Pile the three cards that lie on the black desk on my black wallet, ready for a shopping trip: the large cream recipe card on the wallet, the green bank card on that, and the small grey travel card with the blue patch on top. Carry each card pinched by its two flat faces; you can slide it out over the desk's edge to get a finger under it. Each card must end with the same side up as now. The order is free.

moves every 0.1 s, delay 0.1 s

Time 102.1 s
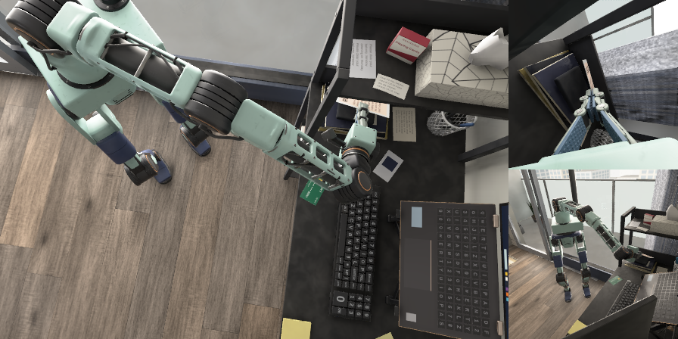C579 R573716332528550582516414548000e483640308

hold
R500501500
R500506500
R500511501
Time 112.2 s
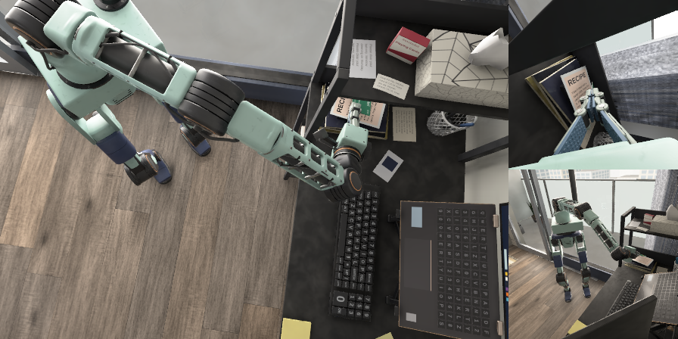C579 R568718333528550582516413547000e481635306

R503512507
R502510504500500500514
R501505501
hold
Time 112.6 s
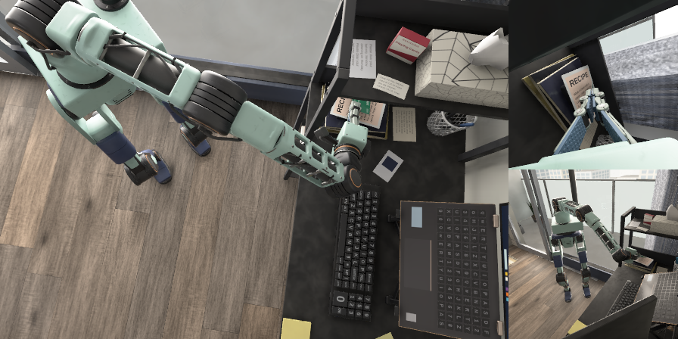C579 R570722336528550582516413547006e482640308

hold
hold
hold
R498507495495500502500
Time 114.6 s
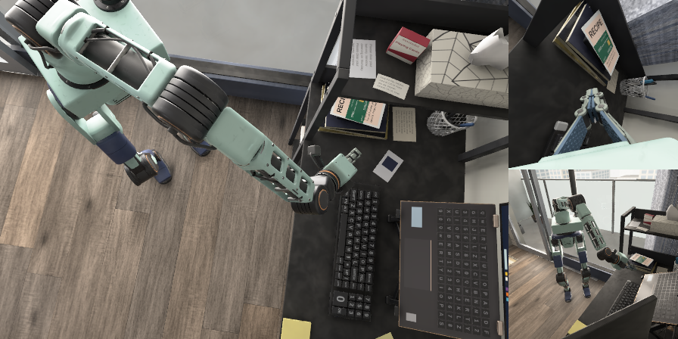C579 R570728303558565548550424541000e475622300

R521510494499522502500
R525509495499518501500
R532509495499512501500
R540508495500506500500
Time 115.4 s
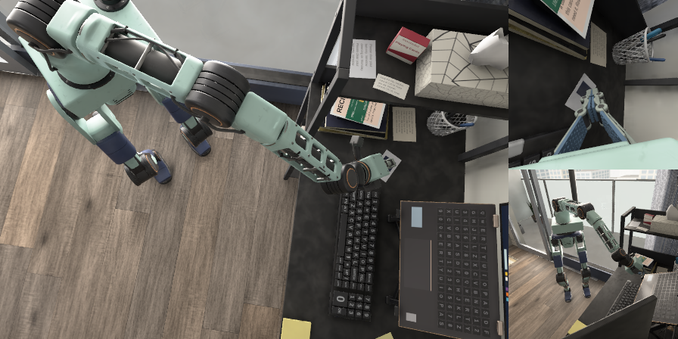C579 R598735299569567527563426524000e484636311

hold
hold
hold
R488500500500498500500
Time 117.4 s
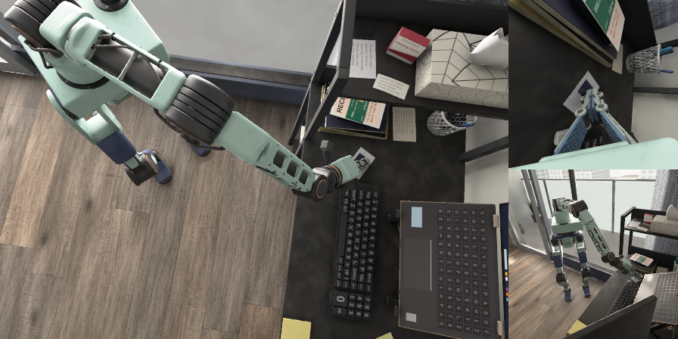C579 R578740301569565532558424529000e478631301

R456508508
R456508504e484483486
R456508500e483485486
R457508495499499503500
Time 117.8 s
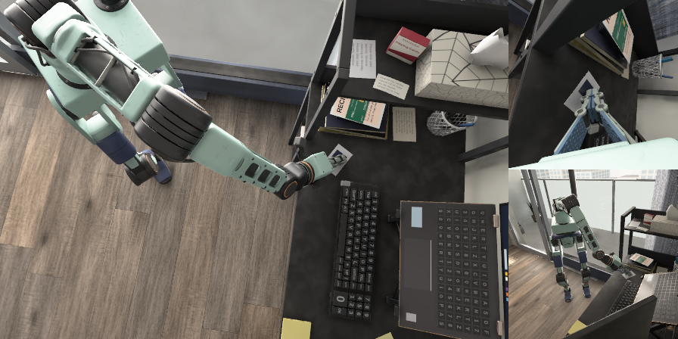C579 R560740303569565533558424529000e469622293

R458508490
R462508489
R468508489
R480508493
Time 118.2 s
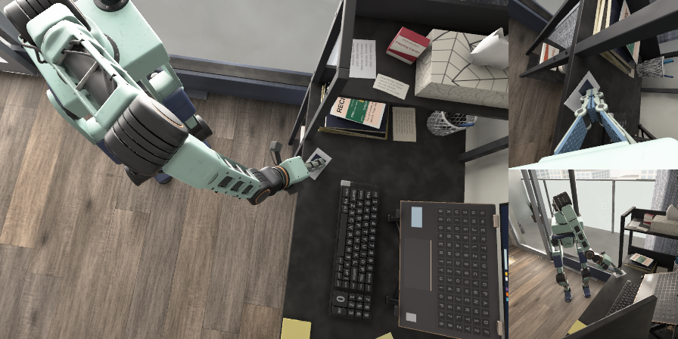C579 R545740300568565533558424529000e461617286

R490508496
hold
hold
R489507499
R483506500
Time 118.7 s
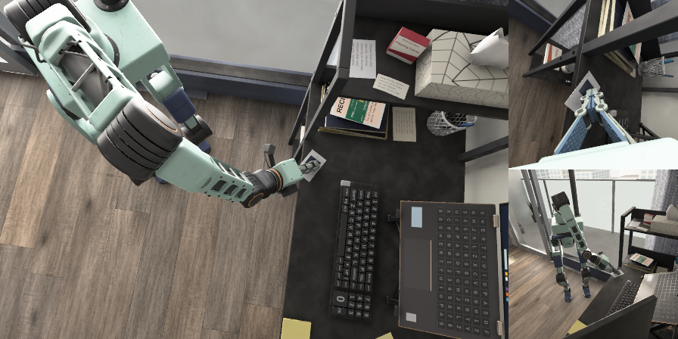C579 R542741299568565533558424529000e459616285

R485501501
R492495500500499501500
R491493496503494497500
R485492491506489491500
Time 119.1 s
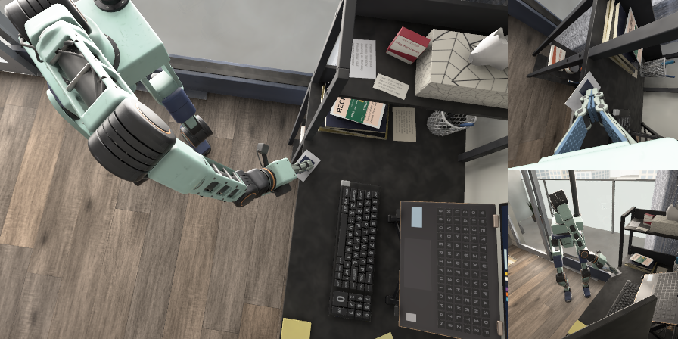C579 R537740299568566533559425530000e456613284

R479494488508486488500
R478494488509484487500
R480498488511484487500
R483503487511486487540
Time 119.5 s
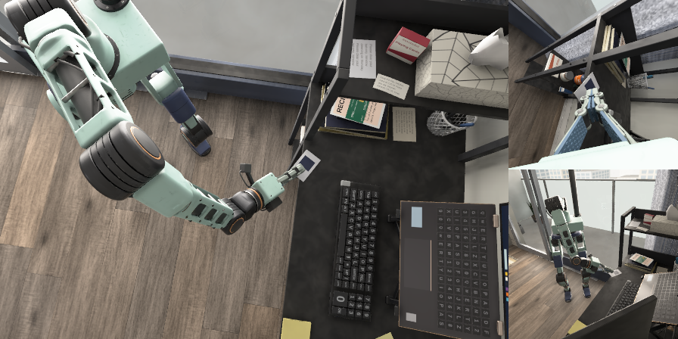C579 R529737295568550553540414531000e450622277

R488507489511488487540
R492509490510490489540
R496507495506494494539
hold
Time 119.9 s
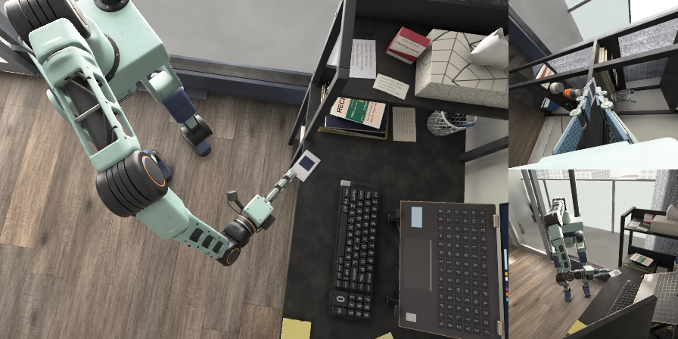C579 R523739290562528573518404521019e447645272

R501499500
hold
hold
hold
R504502506
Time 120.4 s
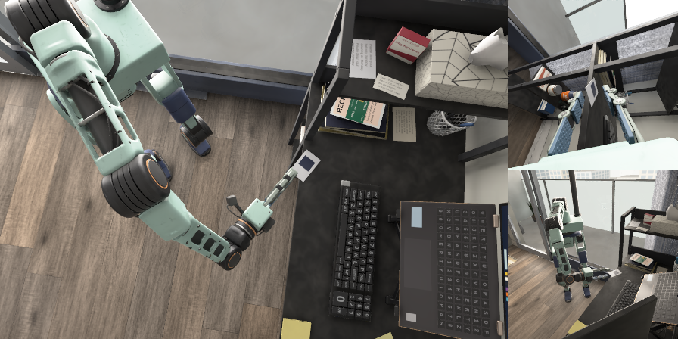C579 R522740290562526574516403520046e447648272

R508504513
R510504516500499500500
R509503514500499500470
R505500509
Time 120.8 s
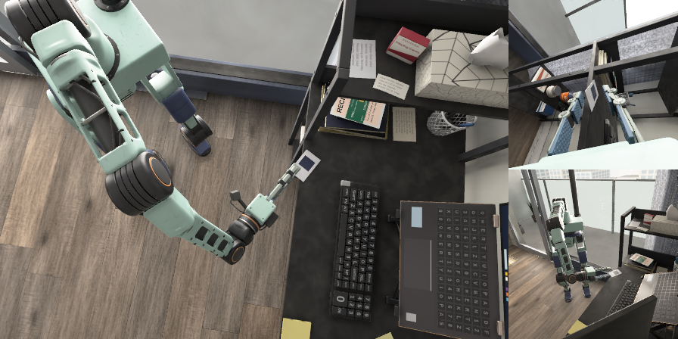C579 R525741294561526575516403520046e449648274

R501497503
R500497499
R500499499
hold
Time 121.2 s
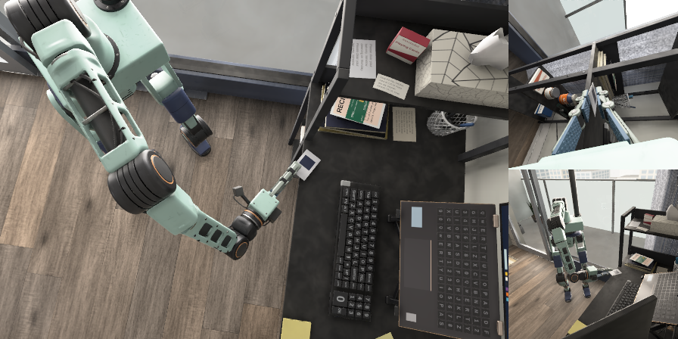C579 R527740296561526575516403520016e450647274

R500500500500500500484
hold
hold
hold
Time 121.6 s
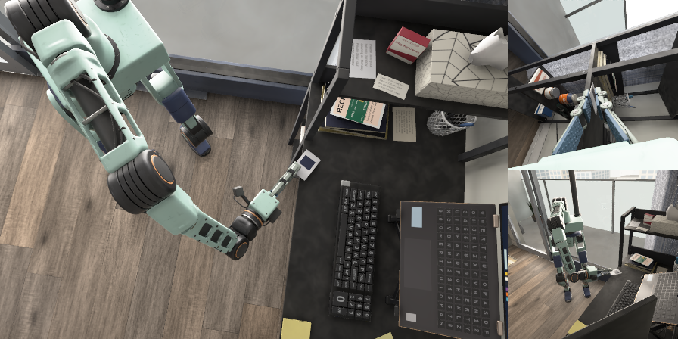C579 R527740296561526575516403520006e450647274

hold
hold
hold
hold
R509488499e507490504
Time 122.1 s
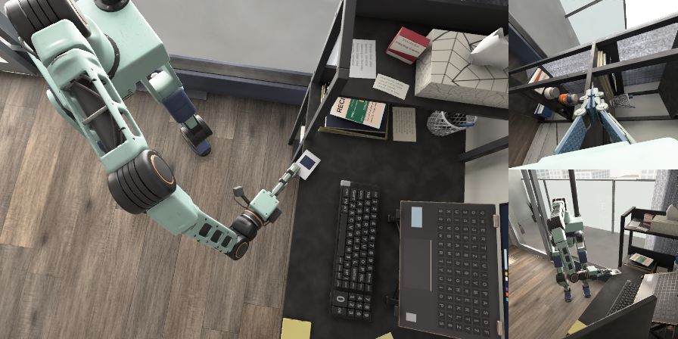C579 R527740296561526575516403520000e450648274

R520475499499499501500
R531470502496495503500
R538471506493492505500
R541472510491491506500
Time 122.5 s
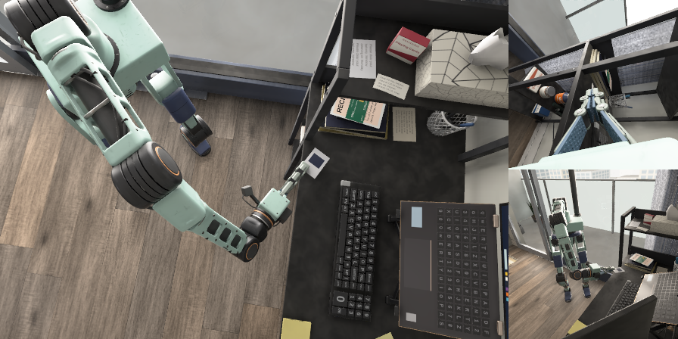C579 R534732296558529576518404523000e455641277

R540474513490491506500
R537479522492491504500
R534484533495491503500
R527491541497493501500
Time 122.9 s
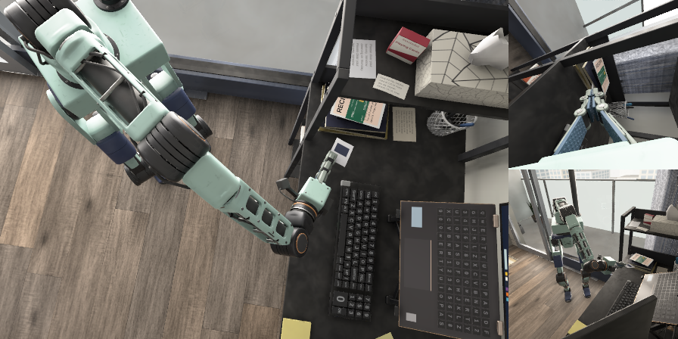C579 R552721302543545578521410539000e468635288

R521496545498494500500
R519497547499494500500
R519498545498493501500
R516499538498494501500
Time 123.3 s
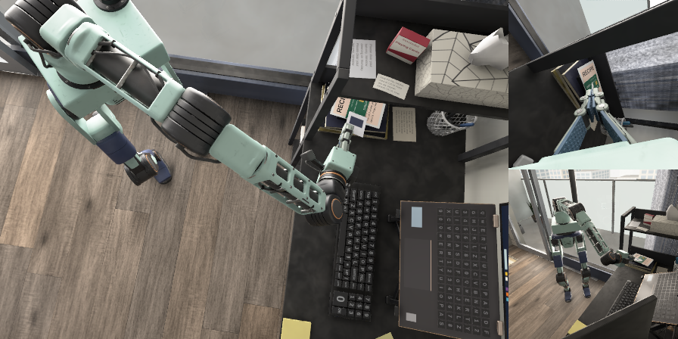C579 R563718321534548581518412545000e476634299

R512499528499496500500
R506499515
hold
hold
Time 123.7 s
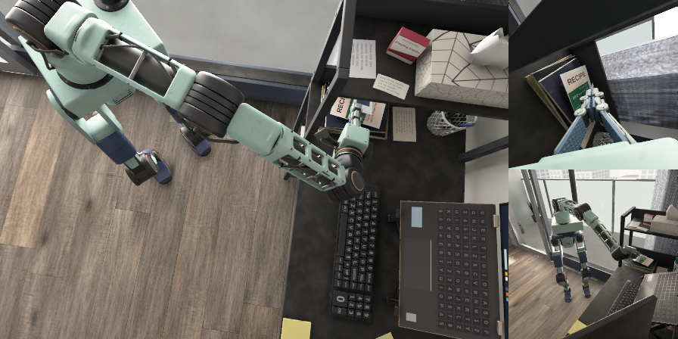C579 R569718333528550582516414548000e481636306

hold
R500505502
R500510504
R500512504
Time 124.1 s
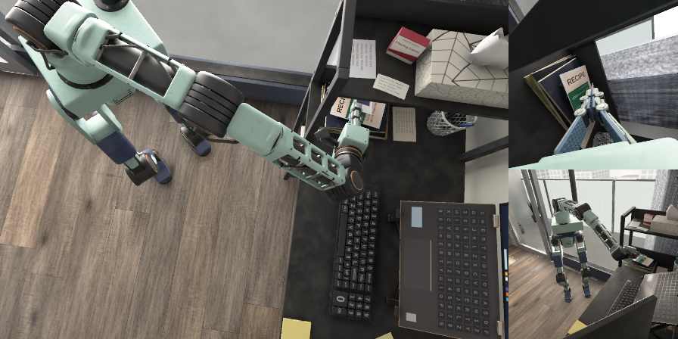C579 R569718334528550582516413548000e481637306

R500509502500500500514
R500504500
hold
hold
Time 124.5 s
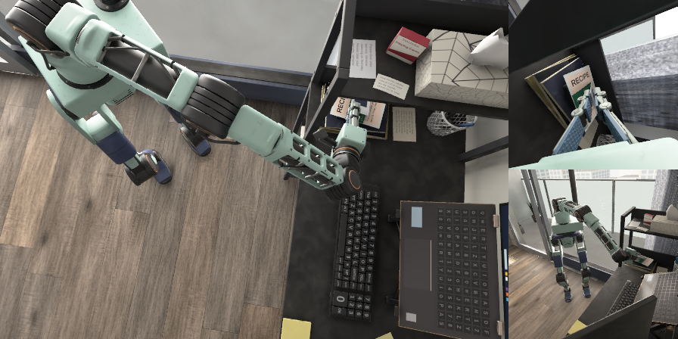C579 R569722335528550582516413547015e482640306

hold
hold
R498507494495500502500
R496514488492500503500
R496510485494500502500e501499502
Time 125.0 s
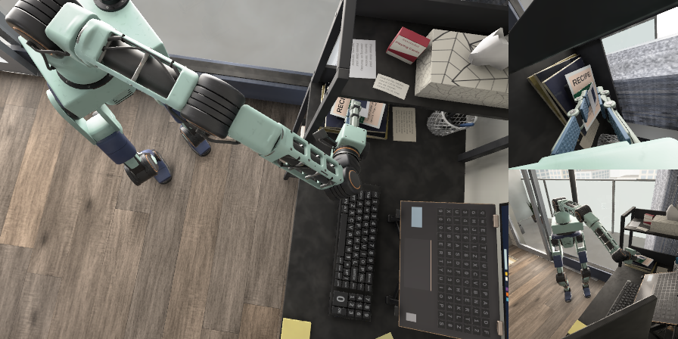C579 R568723333527553580517415550020e482639307

R495503483e500501499
R494496481
R493492479
R493486476
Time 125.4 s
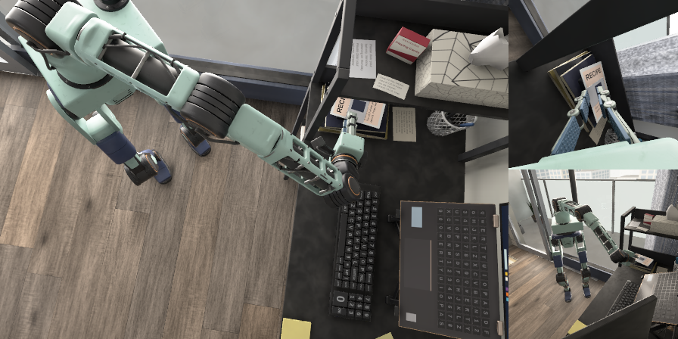C579 R566725326526557577519418554020e481639306

R492480471500500500540
R490476465500500500540
R488474462500500500540
R489476466500499500540
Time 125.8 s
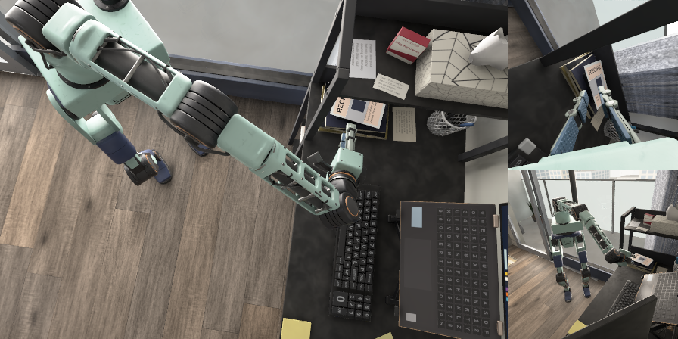C579 R562717313527558577519418554031e478636300

R491481474500499500540
R495491486500500500532
hold
hold
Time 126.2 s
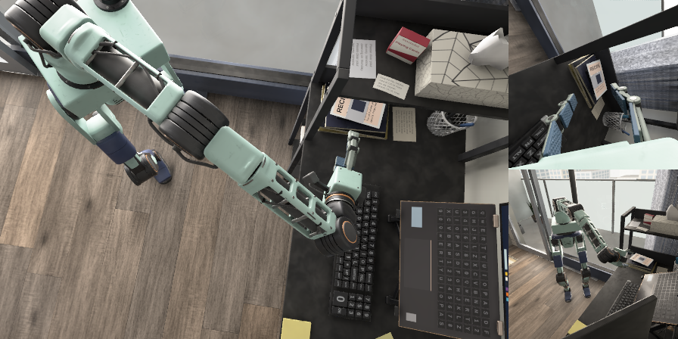C579 R558709302526558577519418555087e474635296

hold
R500500500
hold
hold
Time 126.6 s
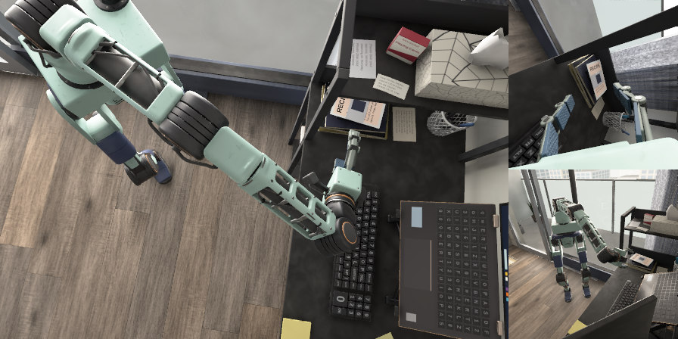C579 R558709302526558577519418555090e474635296

hold
hold
hold
hold
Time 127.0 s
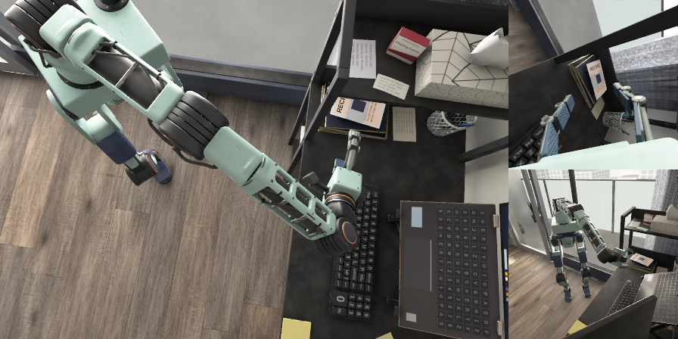C579 R558709302526558577519418555090e474635296

hold
hold
hold
hold
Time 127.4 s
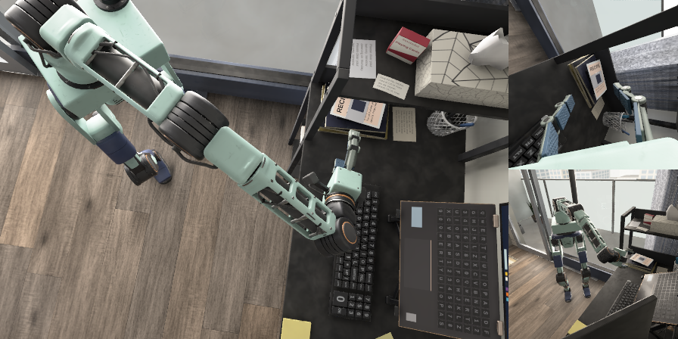C579 R558709302526558577519418555090e474635296

done
